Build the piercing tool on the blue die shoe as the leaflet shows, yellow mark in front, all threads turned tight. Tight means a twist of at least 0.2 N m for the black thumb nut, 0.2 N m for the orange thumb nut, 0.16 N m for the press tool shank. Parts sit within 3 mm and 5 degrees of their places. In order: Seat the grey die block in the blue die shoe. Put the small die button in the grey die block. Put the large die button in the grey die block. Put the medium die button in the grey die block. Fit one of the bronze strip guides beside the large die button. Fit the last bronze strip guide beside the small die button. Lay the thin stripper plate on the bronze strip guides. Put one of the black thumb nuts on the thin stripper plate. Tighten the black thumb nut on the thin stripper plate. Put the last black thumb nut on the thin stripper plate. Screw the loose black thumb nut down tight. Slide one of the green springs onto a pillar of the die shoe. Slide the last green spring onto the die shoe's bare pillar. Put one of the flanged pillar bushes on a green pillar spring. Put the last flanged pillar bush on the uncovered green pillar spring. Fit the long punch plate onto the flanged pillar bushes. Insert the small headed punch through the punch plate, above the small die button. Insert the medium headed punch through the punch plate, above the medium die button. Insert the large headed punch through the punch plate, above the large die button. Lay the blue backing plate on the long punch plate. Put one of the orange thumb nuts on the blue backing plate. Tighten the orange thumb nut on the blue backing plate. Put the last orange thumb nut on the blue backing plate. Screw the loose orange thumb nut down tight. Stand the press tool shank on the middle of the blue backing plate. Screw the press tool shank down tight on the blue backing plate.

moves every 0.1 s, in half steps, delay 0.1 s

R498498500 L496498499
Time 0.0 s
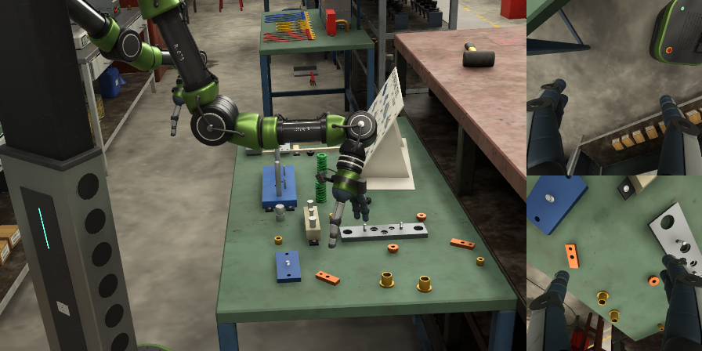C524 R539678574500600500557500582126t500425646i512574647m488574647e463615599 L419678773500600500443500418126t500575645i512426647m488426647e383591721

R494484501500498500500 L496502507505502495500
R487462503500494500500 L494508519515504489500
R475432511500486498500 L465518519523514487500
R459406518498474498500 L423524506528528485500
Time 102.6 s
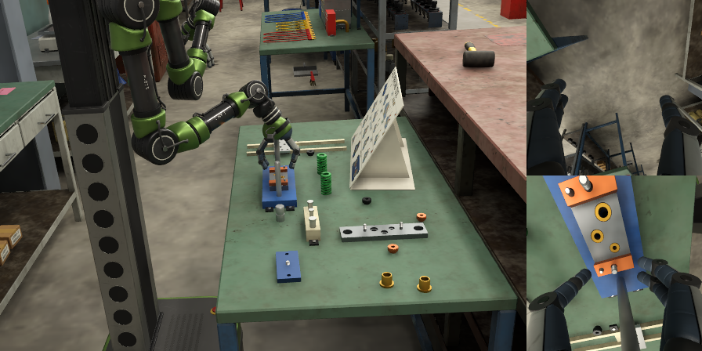C524 R499685693498600501402498519067t500458645i512541647m488541647e416644644 L422638851494599515409488541126t500575645i512426647m488426647e422641773

R490476622500468498500
R497490640500474498500
R507500650
R513508650502496500500
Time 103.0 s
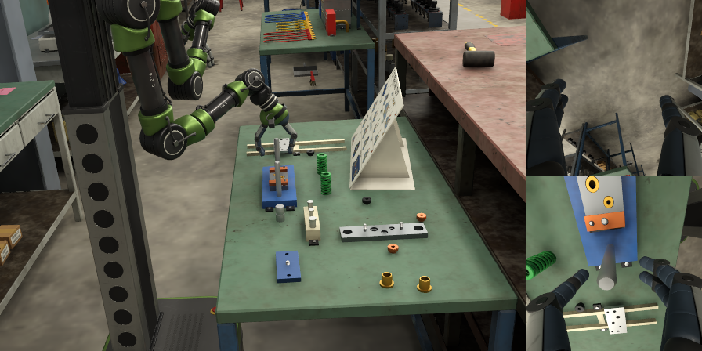C524 R498680708499600500400499504072t500455645i512543647m488544647e422643651 L422638851494599515409488541126t500575645i512426647m488426647e422641773

R519510650502502500500
R521512648500506498500
R521514642
R518516628
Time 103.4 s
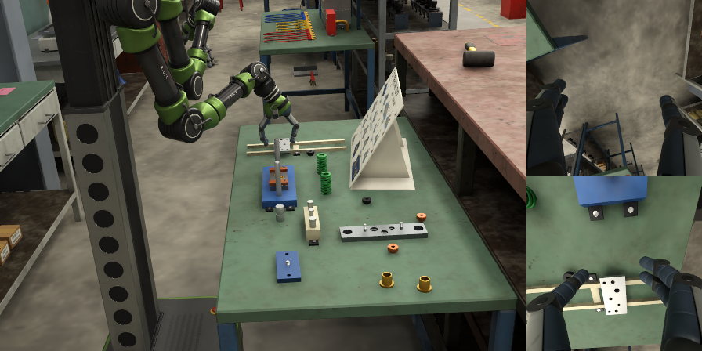C524 R501682737499600500400499501072t500455645i512543647m488544647e433638669 L422638851494599515409488541126t500575645i512426647m488426647e422641773

R512522596
R507524562
R503520530
hold
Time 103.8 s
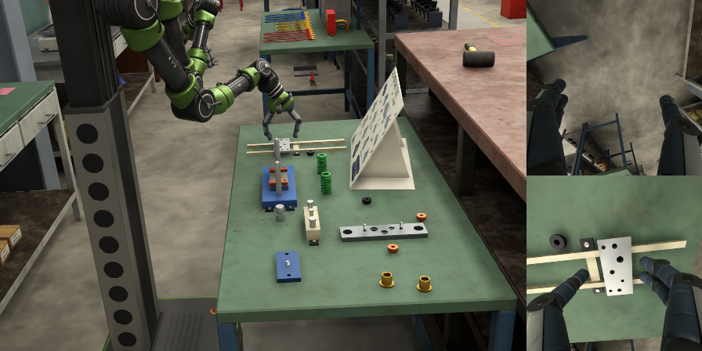C524 R504686756500600499400500503072t500455645i512543647m488544647e440629684 L422638851494599515409488541126t500575645i512426647m488426647e421641773

hold
hold
hold
hold
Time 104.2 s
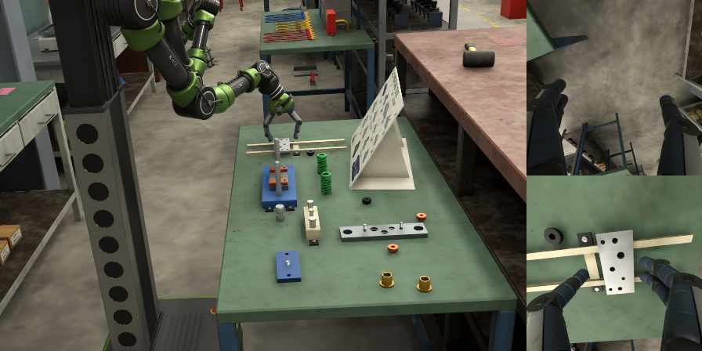C524 R504687758500600500400500503072t500455645i512543647m488544647e440629685 L422638851494599515409488541126t500575645i512426647m488426647e421641773

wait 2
R492514506500498500500
R488530512
R490542512
R494542506
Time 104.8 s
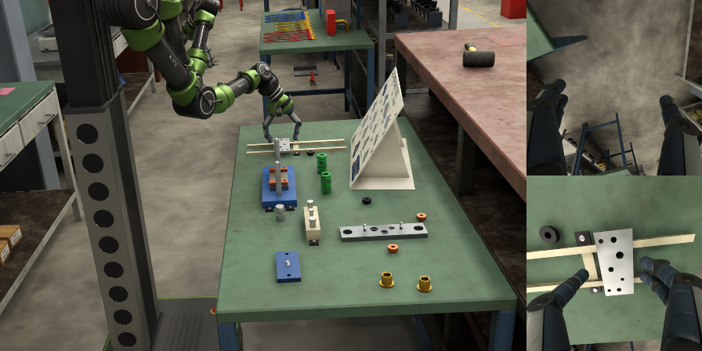C524 R503689759500600500400500502072t500455645i512543647m488544647e440628685 L422638851494599515409488541126t500575645i512426647m488426647e421641773

R496530502
R496514498
hold
hold
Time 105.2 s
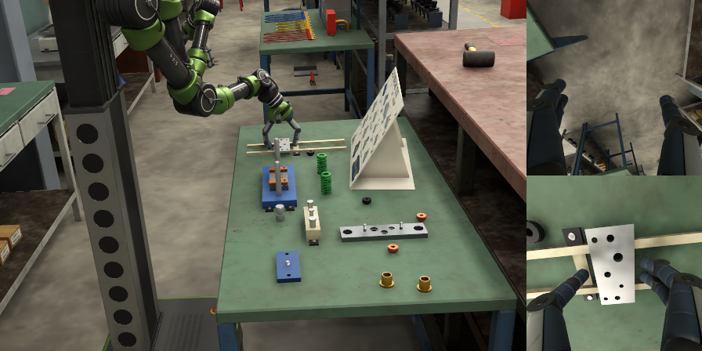C524 R503695760500600500400500502072t500455645i512543647m488544647e441627687 L422638851494599515409488541126t500575645i512426647m488426647e421641773

hold
Rt500504500i500496500m500496500
Rt500505500i500495500m500495500
Rt500505500m500495500
Rt500505500i500495500m500495500
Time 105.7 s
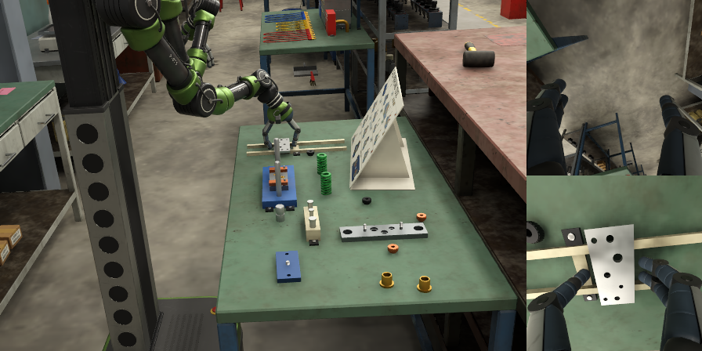C524 R503695760500600500400500502066t500458645i512541647m488541647e440627687 L422638851494599515409488541126t500575645i512426647m488426647e421641773

Rt500505500i500495500m500495500
Rt500505500i500495500m500495500
Rt500505500i500495500m500495500
Rt500505500i500495500m500495500
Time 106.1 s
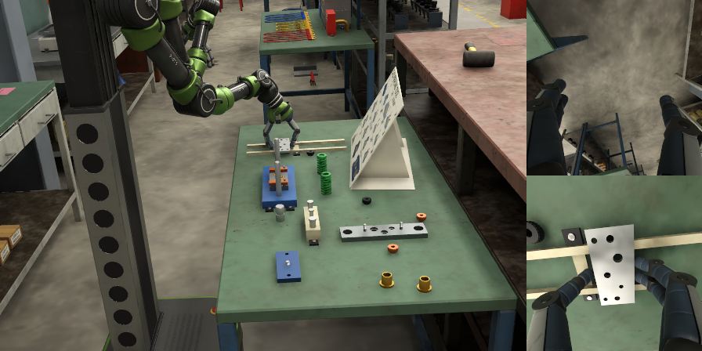C524 R503695760500600500400500502055t500463645i512535647m488536647e440627687 L422638851494599515409488541126t500575645i512426647m488426647e421641773

Ri500497499m500497499
Rt500512497i500490498m500491498
Rt500521494i500484496m500484496
Rt500522493i500483496m500483496
Rt500522494i500482496m500482496
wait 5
R498496498
hold
hold
R498476498
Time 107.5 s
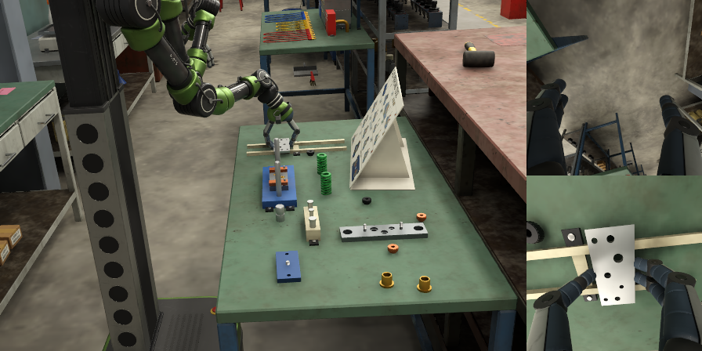C524 R503695760500600500400500502050t500467645i512534646m488534646e440627687 L422638851494599515409488541126t500575645i512426647m488426647e421641773

R498452496500498500500
R498422482502494498500
R495400462500490500500
R493390436500484500500
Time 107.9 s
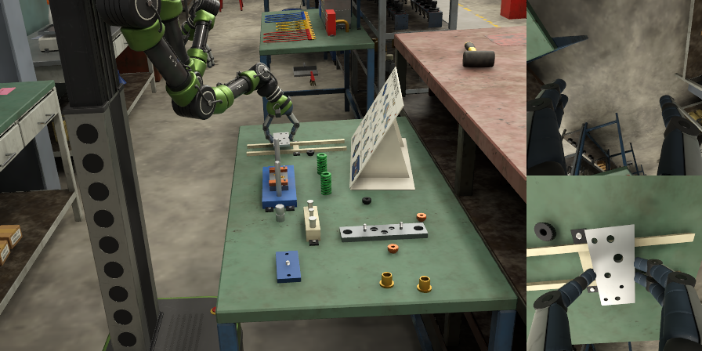C524 R503687758500600500400500500050t500467645i512534646m488534646e440629685 L422638851494599515409488541126t500575645i512426647m488426647e421641773

R488390414500478500500
R486400396500474500500
R484408386500470500500
R484418378498470500500
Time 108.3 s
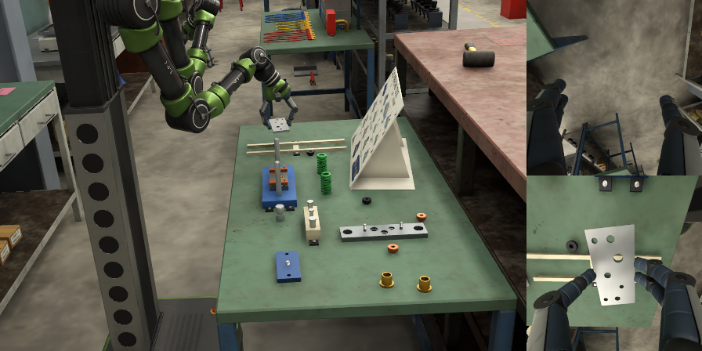C524 R501669744500600501401500487050t500467645i512534646m488534646e436635675 L422638851494599515409488541126t500575645i512426647m488426647e421641773

R482426372498470500500
R484436368498474500500
R486446364498482500500
R491460360500494500500
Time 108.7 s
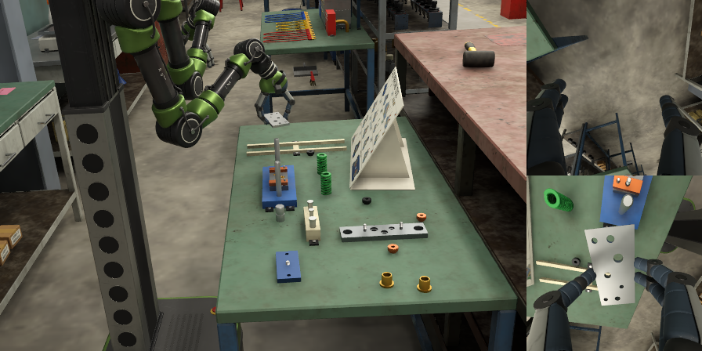C524 R499659726500600500404501472050t500467645i512534646m488534646e430640661 L422638851494599515409488541126t500575645i512426647m488426647e421641773

R495474356500506502500
R499496356498522502500
R501518360498534502500
R502552374498540500500
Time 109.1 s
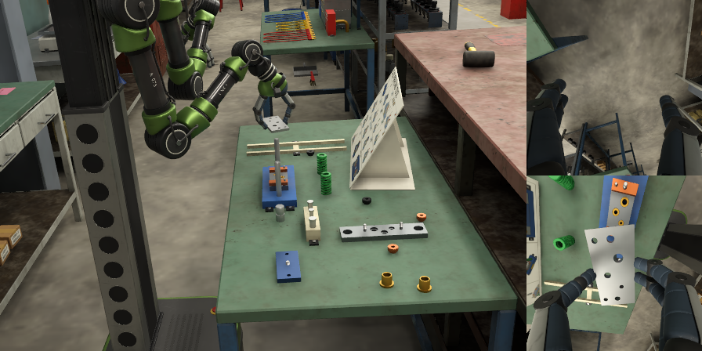C524 R498654699500600501403500476050t500467645i512534646m488534646e424643650 L422638851494599515409488541126t500575645i512426647m488426647e421641773

R500578392498542500500
R497600422498534500500
R497604450498524500500
R498592474
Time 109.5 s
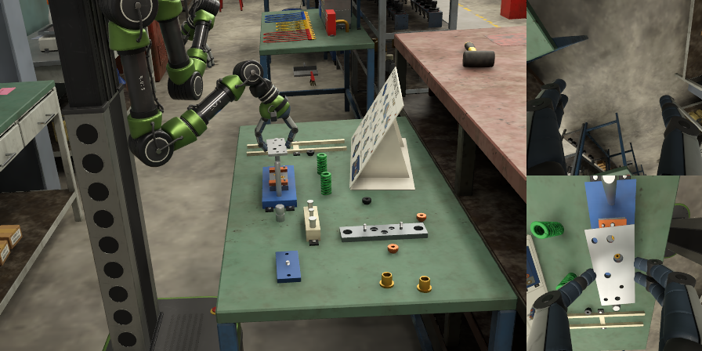C524 R499668682499600500400499498050t500467645i512534646m488534646e413644641 L422638851494599515409488541126t500575645i512426647m488426647e422641773

R498568488
R496540494500502498500
hold
hold
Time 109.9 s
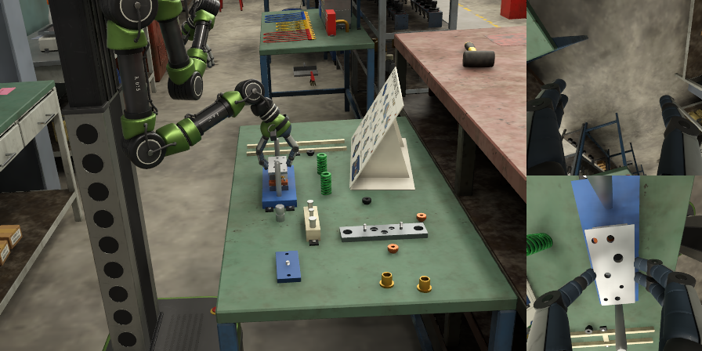C524 R499679680499600500400499502050t500467645i512534646m488534646e409644639 L422638851494599515409488541126t500575645i512426647m488426647e422641773

hold
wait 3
R498498498
R500504498500500502500
R500508498
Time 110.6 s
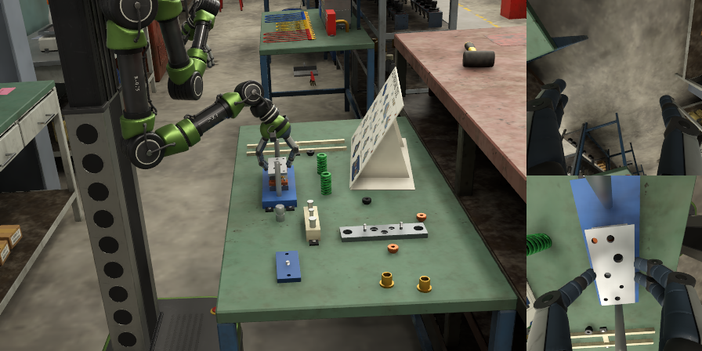C524 R499680680500600500400500502050t500467645i512534646m488534646e408644638 L422638851494599515409488541126t500575645i512426647m488426647e422641773

R500510498
R500510498
R498510498
R498510498
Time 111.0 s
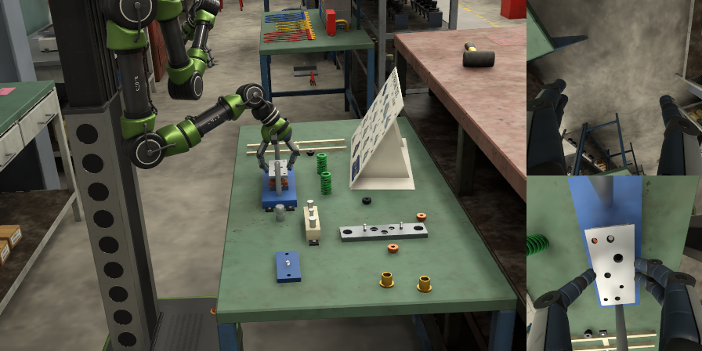C524 R499682680499600500400499502050t500467645i512534646m488534646e408644639 L422638851494599515409488541126t500575645i512426647m488426647e422641773

R498512498
R498512498
R498512498
R498508498
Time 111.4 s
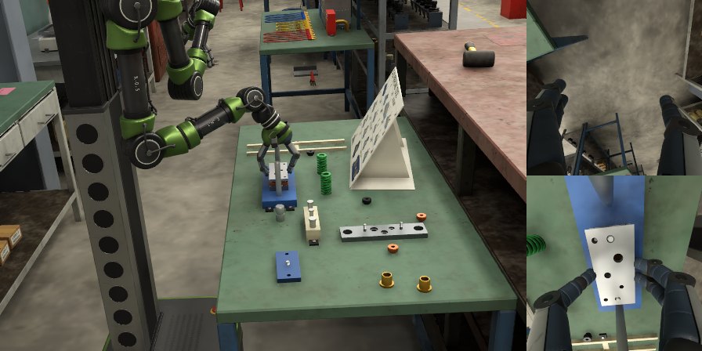C524 R499685680499600500400499502050t500467645i512534646m488534646e408644638 L422638851494599515409488541126t500575645i512426647m488426647e422641773

R498504498502498500500
hold
hold
hold
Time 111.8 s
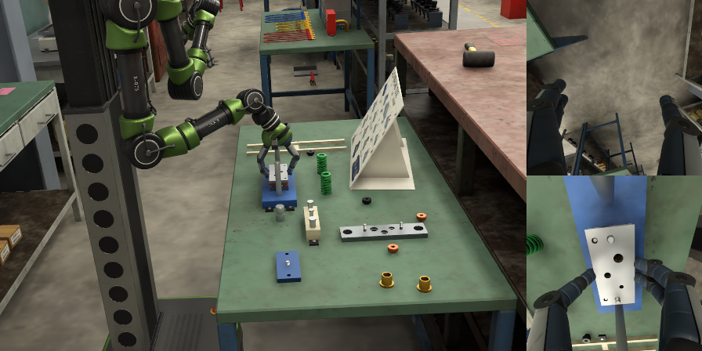C524 R499686680499600500400499501050t500467645i512534646m488534646e408644638 L422638851494599515409488541126t500575645i512426647m488426647e422641773

R498502498t500514497i500488498m500488498
Rt500503500i500497500m500497500
Rt500499500i500501500m500501500
Rt500498500i500502500m500502500
Rt500497500i500503500m500503500
R498500498t500495500i500505500m500505500
Rt500495500
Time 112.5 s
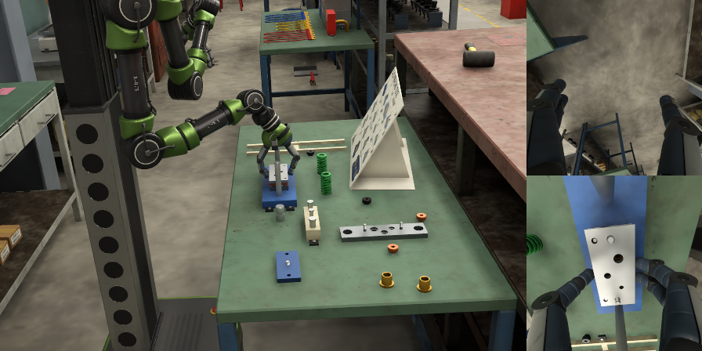C524 R499686680499600500400499501056t500464645i512536647m488536646e407644638 L422638851494599515409488541126t500575645i512426647m488426647e422641773

hold
hold
Rt500499501
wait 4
R498500498
hold
hold
R498480498
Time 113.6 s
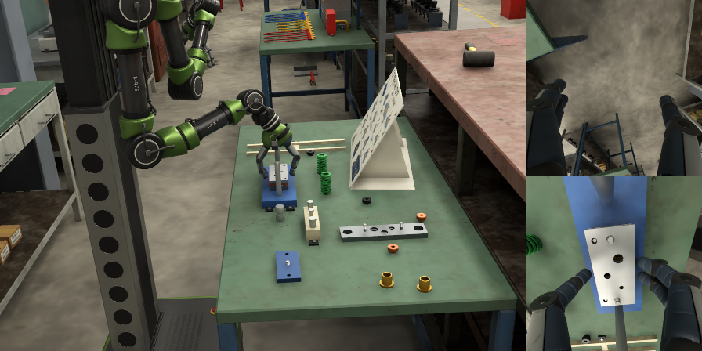C524 R499686680499600500400499501065t500458646i512540647m488540646e407644638 L422638851494599515409488541126t500575645i512426647m488426647e422641773

R504460500500502500500t500504500i500496500m500496500
R530444507500504500500t500512500i500488500m500488500
R558442517500506500500t500512500i500488500m500488500
R585444534500510500500t500512500i500488500m500488500
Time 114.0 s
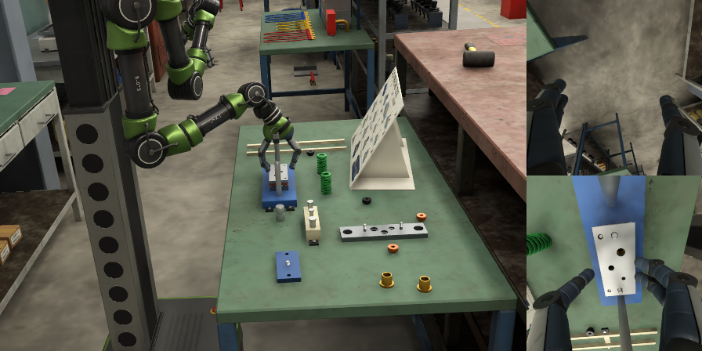C524 R502680680499600500400499502051t500465646i512534647m488534647e410644639 L421638851494599515409488541126t500575645i512426647m488426647e422641773

R597450554500514500500t500503499i500498500m500498500
R591462580500516498500t500510497i500492498m500493498
R576476605500514498500t500502500i500498500m500499500
R548494621500510498500t500509498i500493499m500493499
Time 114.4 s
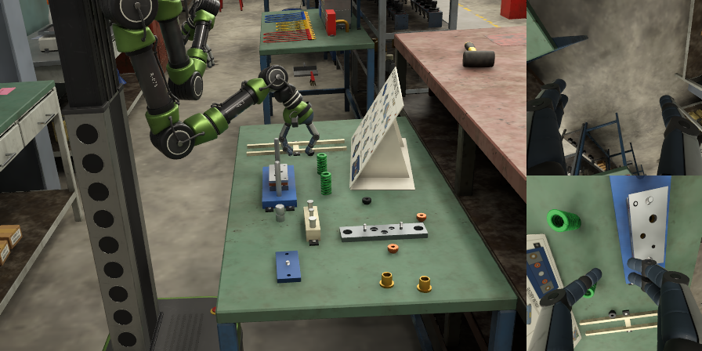C524 R517672691499600500401499510032t500476644i512525646m488525646e427643649 L422638851494599515409488541126t500575645i512426647m488426647e422641773

R528508630500506498500t500499501i500499501m500499501
R512522634500500498500t500504499i500496499m500497499
R506532634500496498500t500497502i500501501m500500501
R504538634502492498500t500498501
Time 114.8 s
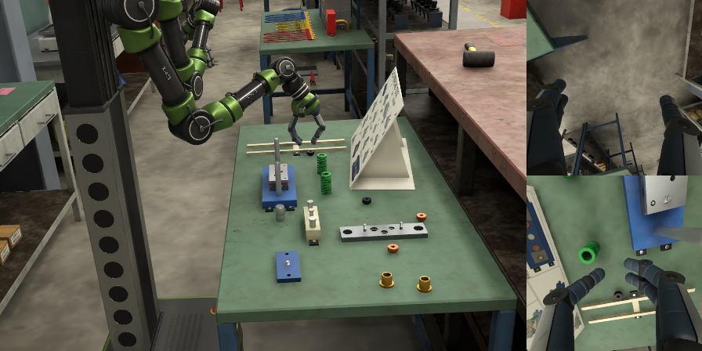C524 R523674713499600500401499513026t500479644i512521646m488522646e439638661 L422638851494599515409488541126t500575645i512426647m488426647e421641773

R508542630502488498500
R514544620502486498500
R518546604502484498500
R517542574502488500500
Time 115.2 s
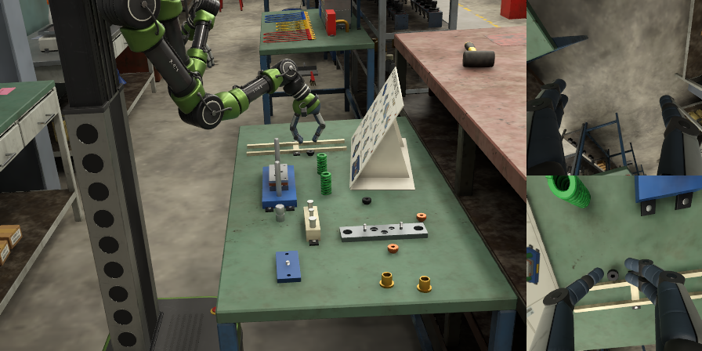C524 R525682735500600499400500506030t500476646i512523647m488523647e446632674 L422638851494599515409488541126t500575645i512426647m488426647e421641773

R513538544502492500500
R506524518
hold
R500502500
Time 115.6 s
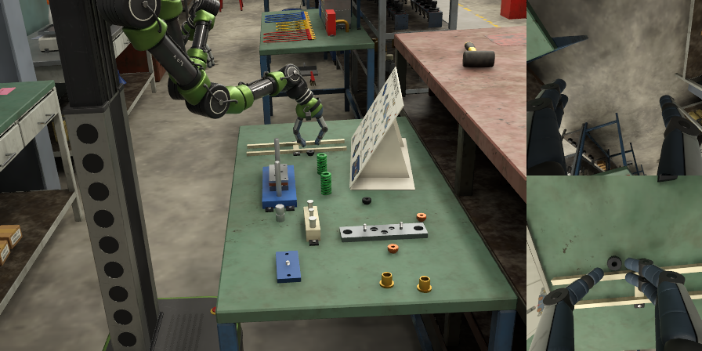C524 R527688743499600499400499502030t500476646i512523647m488523647e450627681 L422638851494599515409488541126t500575645i512426647m488426647e421641773

hold
hold
R498498498
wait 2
R498516498
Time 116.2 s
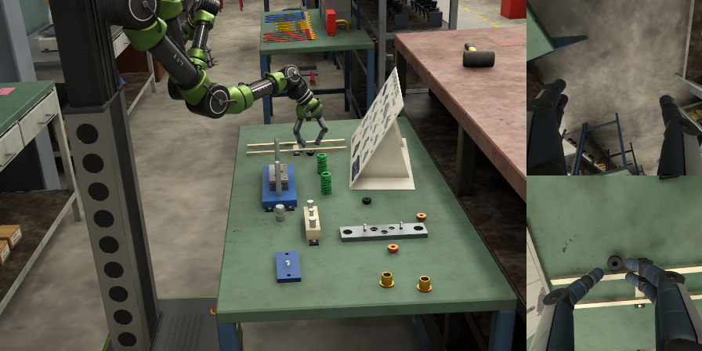C524 R527688743500600500400500502030t500476646i512523647m488523647e450627681 L422638851494599515409488541126t500575645i512426647m488426647e421641773

R498534498
R498544498
R498542498
R498528498
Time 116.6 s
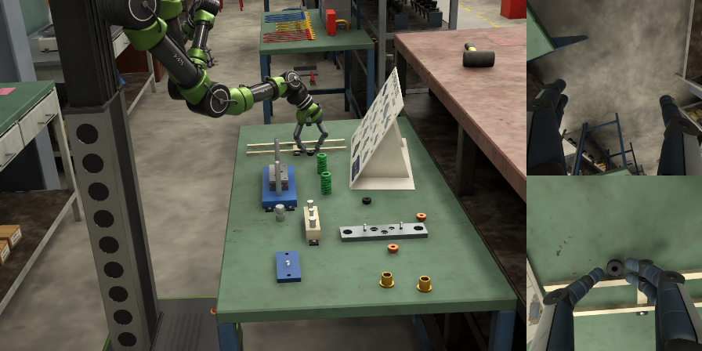C524 R527694743500600500400500502030t500476646i512523647m488523647e451626681 L422638851494599515409488541126t500575645i512426647m488426647e421641773

R498514498
hold
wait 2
Rt500505500i500494500m500495500
hold
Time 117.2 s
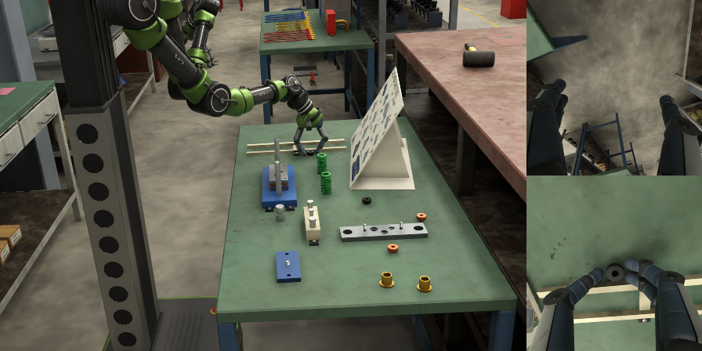C524 R527697744500600500400500502030t500476646i512523647m488523647e451626682 L422638851494599515409488541126t500575645i512426647m488426647e421641773

Rt500505500i500494500m500494500
Rt500505500i500494500m500494500
Rt500501500i500494500m500494500
Rt500503499i500497499m500497499
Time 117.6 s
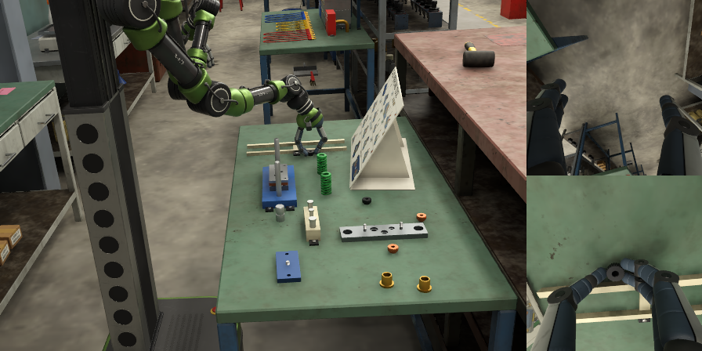C524 R527697744500600500400500502020t500481646i512517647m488518647e451626682 L422638851494599515409488541126t500575645i512426647m488426647e421641773

Rt500508497i500494497m500495497
Rt500514494i500492496m500492496
Rt500512495
Rt500509497i500494498m500493498
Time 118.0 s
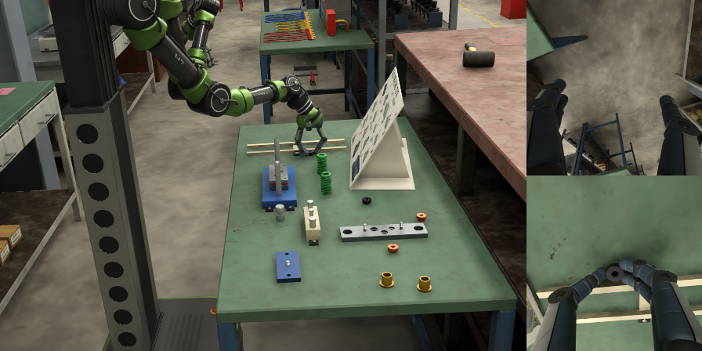C524 R527697743500600500400500502016t500482645i512515647m488516646e451626682 L422638851494599515409488541126t500575645i512426647m488426647e421641773

Rt500507498
hold
hold
R498478496
